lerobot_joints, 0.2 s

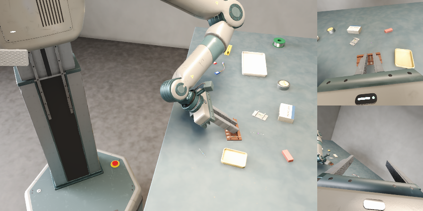R joints 51 25 -9 118 -92 70 -32, 604 -72 563, 33 94 -7, 88 -28 39, 128. L joints 22 62 -69 125 2 -109 -52, 413 515 25, 32 72 -62, 91 -41 0, 20. Torso joints 839. Camera 1009 -31 806, -68 31 -67, 42 91 -1
{"right_j1.pos": 51.0, "right_j2.pos": 25.1, "right_j3.pos": -9.4, "right_j4.pos": 117.8, "right_j5.pos": -92.0, "right_j6.pos": 70.5, "right_j7.pos": -32.0, "right_grip.pos": 100, "left_j1.pos": 22.0, "left_j2.pos": 62.2, "left_j3.pos": -68.8, "left_j4.pos": 125.1, "left_j5.pos": 2.0, "left_j6.pos": -108.5, "left_j7.pos": -51.6, "left_grip.pos": 16, "t1.pos": 839.0}

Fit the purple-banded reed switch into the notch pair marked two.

{"right_j1.pos": 51.0, "right_j2.pos": 25.1, "right_j3.pos": -9.4, "right_j4.pos": 117.9, "right_j5.pos": -92.1, "right_j6.pos": 70.5, "right_j7.pos": -31.9, "right_grip.pos": 100, "left_j1.pos": 22.8, "left_j2.pos": 65.8, "left_j3.pos": -68.7, "left_j4.pos": 126.6, "left_j5.pos": 2.4, "left_j6.pos": -104.8, "left_j7.pos": -54.1, "left_grip.pos": 16, "t1.pos": 839.1}
